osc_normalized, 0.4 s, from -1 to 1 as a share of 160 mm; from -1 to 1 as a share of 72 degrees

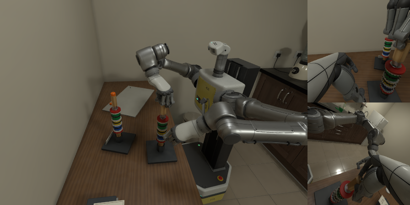R 497 252 322, 0 -1 -100, -48 88 -1, 9, tips 17 33 122, 18 69 123, 7 47 78, -11 43 69. L 480 373 230, 8 -49 -87, -99 -16 0, 32, tips 14 -17 123, 16 -84 124, 7 -47 80, -11 -43 71. Base. Camera 690 834 710, -21 -83 -52, -97 23 2

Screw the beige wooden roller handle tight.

[-0.002, -0.005, 0.004, -0.001, 0.000, -0.567, 1.00, -0.001, 0.007, -0.004, 0.000, -0.009, -0.005, 0.001, 0.001, -0.030, 0.000, 0.000, -0.028, -0.001, -0.004, 0.002, 0.000, 0.000, 0.000, 0.39, 0.000, 0.000, 0.000, 0.000, 0.000, 0.000, 0.000, 0.000, 0.000, 0.000, 0.000, 0.000, 0.000, 0.000, 0.000]
